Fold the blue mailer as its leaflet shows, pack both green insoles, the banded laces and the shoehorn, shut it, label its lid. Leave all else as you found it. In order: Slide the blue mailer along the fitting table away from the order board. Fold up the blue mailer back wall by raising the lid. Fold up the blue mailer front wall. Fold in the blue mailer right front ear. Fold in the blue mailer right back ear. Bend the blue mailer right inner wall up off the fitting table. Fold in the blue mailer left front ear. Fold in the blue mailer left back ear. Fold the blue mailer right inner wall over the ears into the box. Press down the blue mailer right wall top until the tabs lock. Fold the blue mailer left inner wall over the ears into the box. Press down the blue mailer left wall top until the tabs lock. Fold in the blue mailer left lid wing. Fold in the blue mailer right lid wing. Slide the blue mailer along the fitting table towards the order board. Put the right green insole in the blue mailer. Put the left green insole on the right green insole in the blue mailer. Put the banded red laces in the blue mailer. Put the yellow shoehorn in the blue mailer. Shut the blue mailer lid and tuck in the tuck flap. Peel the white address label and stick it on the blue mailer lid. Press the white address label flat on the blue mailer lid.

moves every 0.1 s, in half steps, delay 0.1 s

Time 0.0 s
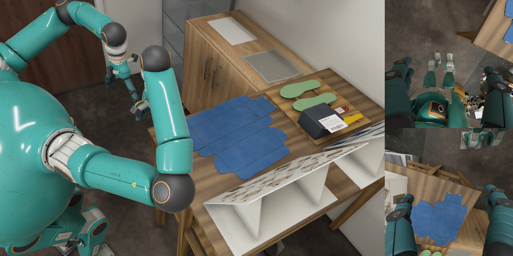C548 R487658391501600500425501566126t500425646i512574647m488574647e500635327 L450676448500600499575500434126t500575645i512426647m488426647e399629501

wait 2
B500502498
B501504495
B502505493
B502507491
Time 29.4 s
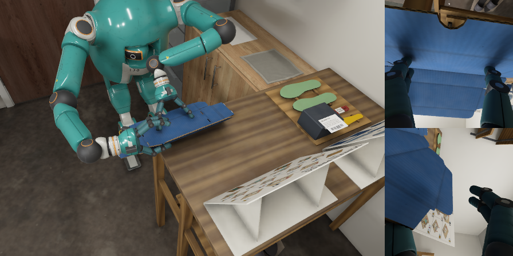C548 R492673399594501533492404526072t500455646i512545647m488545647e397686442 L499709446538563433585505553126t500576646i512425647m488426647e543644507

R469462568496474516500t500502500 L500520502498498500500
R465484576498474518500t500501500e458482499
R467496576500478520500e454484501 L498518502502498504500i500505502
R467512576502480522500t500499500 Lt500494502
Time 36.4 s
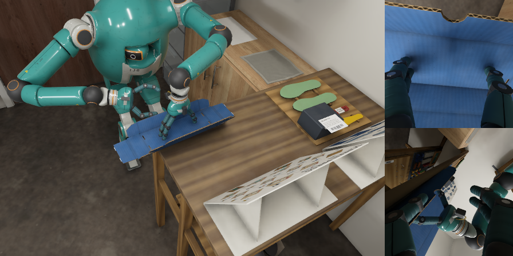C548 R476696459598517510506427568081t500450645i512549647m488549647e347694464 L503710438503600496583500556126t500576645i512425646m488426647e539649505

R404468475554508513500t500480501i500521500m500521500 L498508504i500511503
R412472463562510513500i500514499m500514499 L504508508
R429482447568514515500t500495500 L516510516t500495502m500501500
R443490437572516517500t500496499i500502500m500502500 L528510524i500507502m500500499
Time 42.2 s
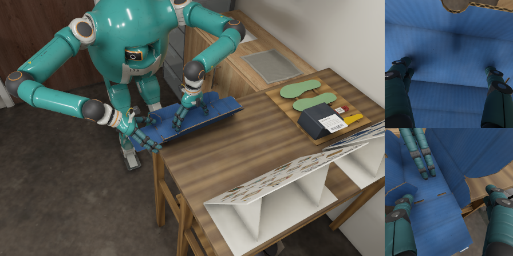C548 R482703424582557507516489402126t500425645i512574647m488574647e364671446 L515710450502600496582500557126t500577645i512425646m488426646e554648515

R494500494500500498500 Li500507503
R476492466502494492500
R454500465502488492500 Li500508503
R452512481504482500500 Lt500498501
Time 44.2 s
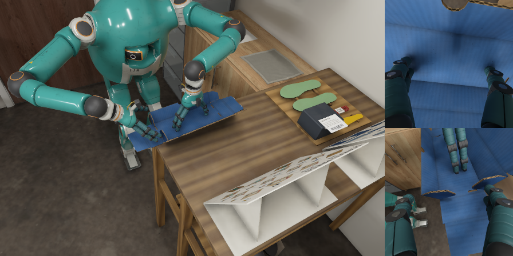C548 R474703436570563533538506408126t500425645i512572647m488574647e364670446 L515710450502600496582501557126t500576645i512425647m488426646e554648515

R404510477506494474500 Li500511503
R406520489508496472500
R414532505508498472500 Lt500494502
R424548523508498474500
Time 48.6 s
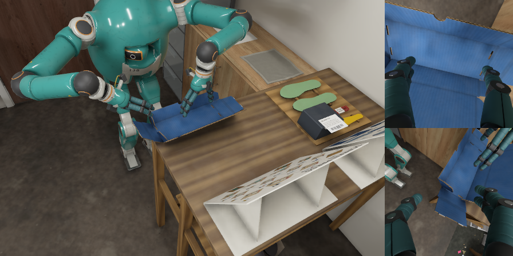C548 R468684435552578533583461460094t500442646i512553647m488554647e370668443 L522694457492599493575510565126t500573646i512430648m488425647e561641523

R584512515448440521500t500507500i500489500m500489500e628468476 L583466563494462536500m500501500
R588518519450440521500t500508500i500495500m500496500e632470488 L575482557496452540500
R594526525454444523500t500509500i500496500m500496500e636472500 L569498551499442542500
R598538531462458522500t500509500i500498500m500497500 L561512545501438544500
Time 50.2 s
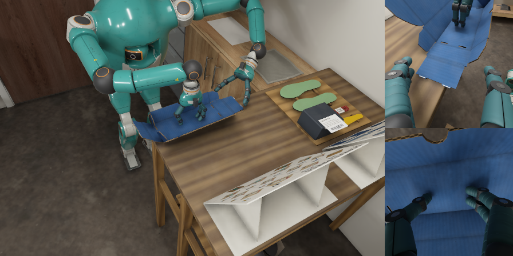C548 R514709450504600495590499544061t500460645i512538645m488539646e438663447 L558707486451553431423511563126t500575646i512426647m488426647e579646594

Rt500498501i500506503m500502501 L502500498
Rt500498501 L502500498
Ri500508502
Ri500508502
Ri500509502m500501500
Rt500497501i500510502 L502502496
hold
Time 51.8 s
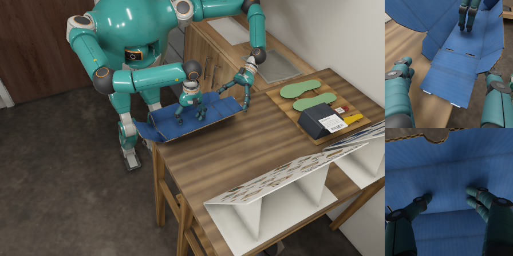C548 R514709450504600496590498544062t500460646i512538646m488541647e438663447 L557707476451553431423511563126t500576646i512426647m488426647e581651587

Ri500516502 L481480444506496496500
L463488452506496496500
Ri500517501 L456500469508494496500
Ri500518501 L454516491512492494500t500498500
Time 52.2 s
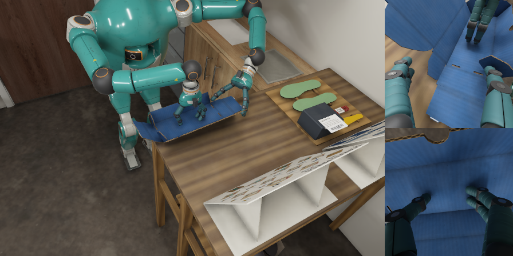C548 R514709450505600496589498545064t500458645i512538646m488541647e438663447 L552703465453557432423511562126t500576645i512426647m488426647e582651578

L476512500
Ri500518501 L516498500496502502500
Ri500518501 L548494507492508506500
Rt500497500i500519501 L556504525496512506500t500502500
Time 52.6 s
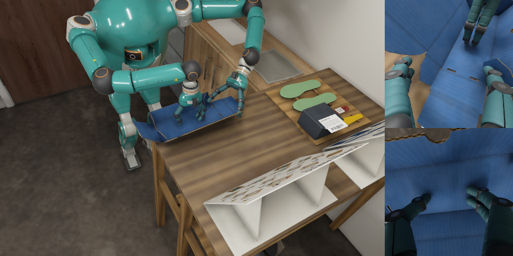C548 R514709450505600496589498545064t500458645i512539646m488541647e438663447 L550704465455559433422510562126t500573646i512426647m488426647e582650576

L536518530504520504500
L508528518516532500500
Ri500520501 L488526510524536498500
Rt500498501 L478512514524528498500
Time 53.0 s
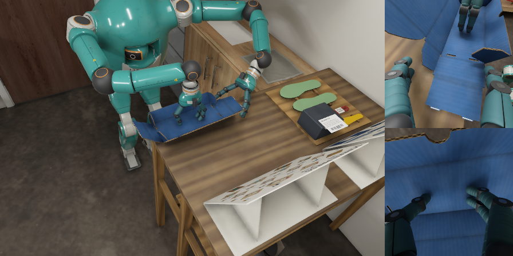C548 R514709450505600496589497545065t500458645i512539646m488541647e437663447 L555707471442561446434505575126t500575646i512426647m488426647e582654576

L468494522518514500500
Ri500521501 L456478521512498504500
Re502510502 L446474509508490508500e498474514
Ri500521500 L440480493502492508500i500503501
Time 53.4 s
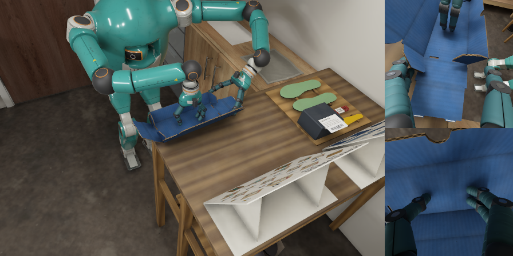C548 R514709450505600496590498545065t500458646i512539647m488541647e437663447 L547705475438566457439494579126t500575646i512424646m488426647e582653573

Rt500498500 L444492479498496508500
L454504467496500508500i500504501
Rt500499500i500510500m500499500 L476506476
Rt500506499i500498500m500495499 L504502502502500500500i500503501
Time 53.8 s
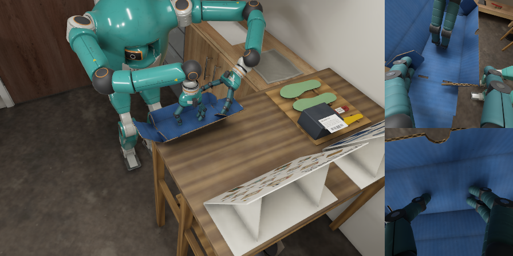C548 R514709450505600496590498544067t500458646i512543647m488541647e438663447 L535703471436562455437492578126t500575646i512426647m488426647e582652570

Rt500511499i500491500m500492500 L532498522502500496500i500501500
Rt500513498i500489499m500491499 L554502527502504496500i500499500
Rt500511499i500490500m500495500 L566508521494510504500
Rt500505500i500492501m500501500 L572512509478516516500
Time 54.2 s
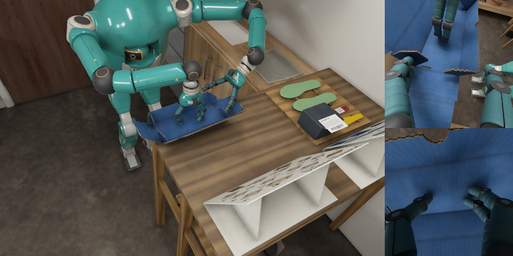C548 R514709450504600496590498544057t500463644i512541645m488533646e438663447 L543703475437564456439493579126t500575646i512427647m488427647e582651573

Rt500500501i500495501m500504501 L566514501472518522500i500499500
Rt500499501i500496501m500505501 L554512499474516520500
Rt500498501i500497501 L534508500482510514500e500544494
Rt500497501m500504500 L516504500
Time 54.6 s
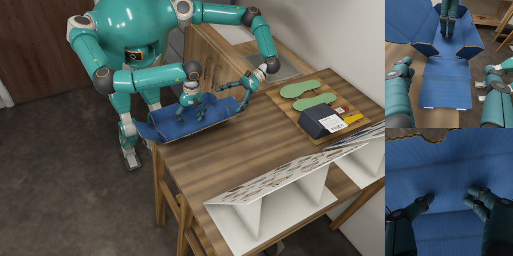C548 R514709450504600496590498544056t500464645i512541645m488535646e438663447 L555705476424546455449500586126t500575646i512426647m488427647e583660573

Ri500498501 L504502498498500502500
Rt500496501
hold
Rm500502500 L500502498t500501499i500499499m500498499
Ri500499501 Lt500509495i500491496m500490496
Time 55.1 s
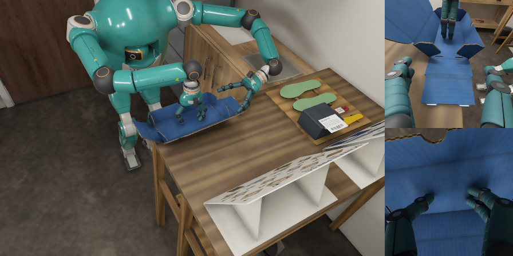C548 R514709450504600495590498544058t500464645i512541645m488538646e438663447 L556705476422543454449500586126t500575646i512426647m488427647e583663573

Rm500501500 Lt500518488i500481489m500480489
Lt500523482i500475484m500475484
Lt500520483i500479485m500480485
Lt500512489i500487490
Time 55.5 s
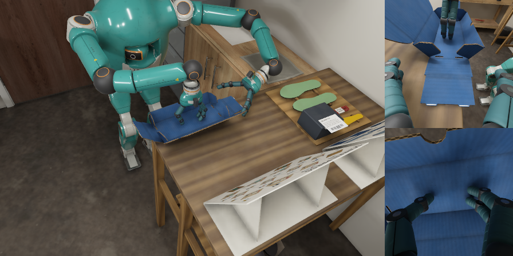C548 R514709450504600495590498544059t500464645i512541645m488539646e438663447 L556705476423543454449500586126t500594633i512406636m488406636e583663573

hold
hold
hold
L482510482496502508500t500499501i500501501m500501501e498528490
Rt500496501 L462518466490502516500t500492506i500506505m500507505e496556480
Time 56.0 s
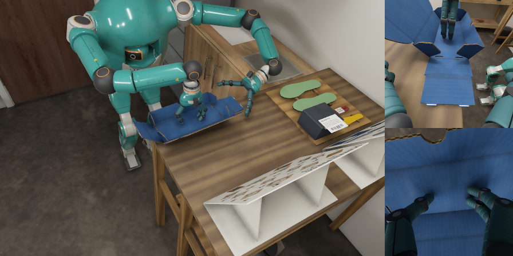C548 R514709450504600495590498544059t500464645i512541645m488539646e438663447 L556705476423543454449500586126t500601626i512398629m488400630e583663573

L448522461490500518500t500498501i500502501m500502501e492570480
L443514459494498514500t500491507i500508506m500508506e490562480
L444508463t500501500i500500499m500499498e490548480
L454506471498500502500t500496504i500501501m500503502e492534482
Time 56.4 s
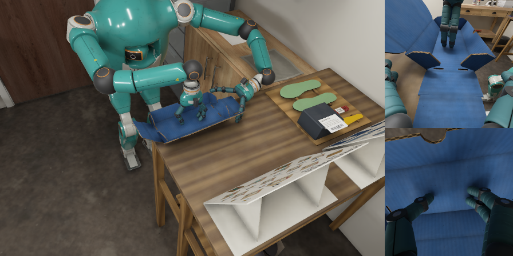C548 R514709450504600495590498544059t500464645i512541645m488539646e438663447 L546708469418532452449500586126t500597629i512402632m488404633e581676569

L476502482t500490507i500506504m500508505e494518490
Lt500502498i500500499m500497498
Li500500499
Rt500496501 Li500497497
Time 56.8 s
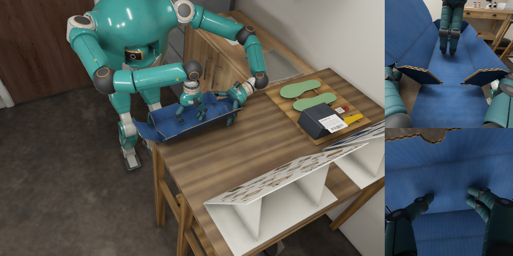C548 R514709450504600495590498544059t500464645i512540645m488539646e438663447 L540709465418531452449500586126t500590635i512405634m488409636e580680566

L500502498t500497503i500503501m500503501
Lt500490508i500512508m500512508
Lt500490508i500512508m500512508e498508502
R496522498500500502500 L500502500t500489508i500512508m500511507
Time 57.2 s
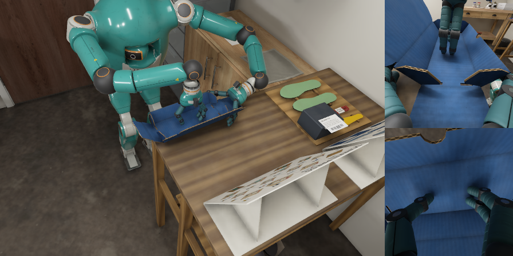C548 R514709450504600495590498544059t500464645i512540645m488539646e438663448 L539709465418531452449500586126t500593633i512407634m488408635e580681566

Lt500502499i500506504m500513508e498512502
Li500499499m500512507
L498502498m500511505e498510500
L500500500m500512502e496512502
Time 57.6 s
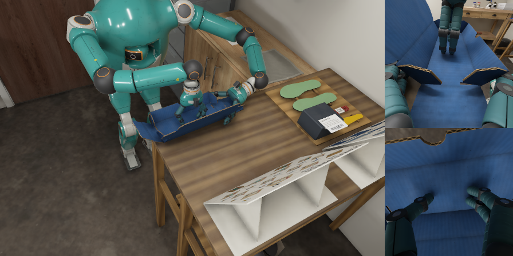C548 R514709450504600495590498544059t500463645i512540645m488539646e438663448 L539709465418531452449500586126t500589636i512415640m488422644e579683567

Lt500494504i500505503m500502501e496514502
Lt500483509i500514507m500508503
R494520496 L500504500t500472512i500523510m500516505e498512500
R494500496 L500502500t500472510i500524509m500521505e496514502
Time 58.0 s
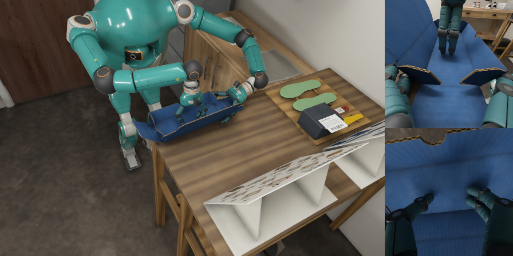C548 R514709450504600495590498544059t500463645i512540645m488539646e438663448 L539709466418531452449500586126t500586639i512416640m488430647e579685567

R496476498 Lt500476507i500521507m500520503e496514500
R498454498m500501500 L498500498t500478506i500518506m500521500
R498446500t500498500 Lt500480505i500514504m500522499
R500464500 L500502502t500476505i500513502m500525497
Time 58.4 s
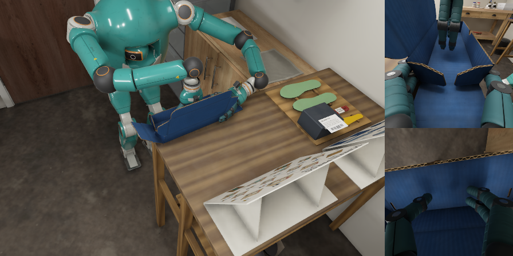C548 R514704450503600495590499544062t500460646i512540646m488539646e439661447 L539709466418531452449500586108t500566647i512438649m488443651e578687567

Ri500501500 L500502502t500476504m500526498
Lt500476502i500511500m500529498
Lt500479501i500508499m500523499
Lt500487501i500504500m500520500
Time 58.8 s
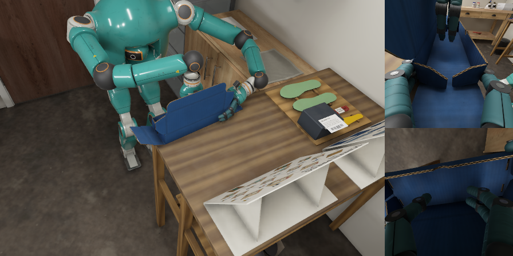C548 R514700450503600495590499544064t500459646i512540646m488540646e439658448 L539709466418531452450500586103t500562649i512442650m488442648e578687568

Lt500495501i500499499m500516500
Lt500500501i500495499m500512501
Lt500502500i500493498m500509500
L500502502t500503499i500498500m500506500
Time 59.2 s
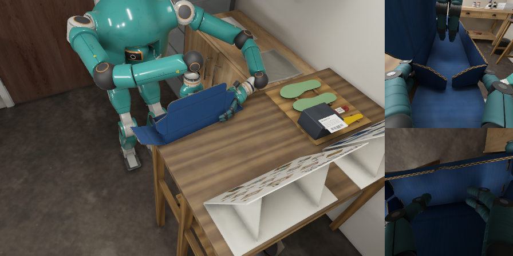C548 R514700450503600495590499544064t500459646i512540646m488540646e439658448 L539709466418531452449500586105t500563648i512440648m488442648e578687568

R500502502 L498502504t500502499i500499500m500504500
Lt500502499i500499500m500503500
L500500500t500501500i500498500m500502500
R500500500 Lm500502500
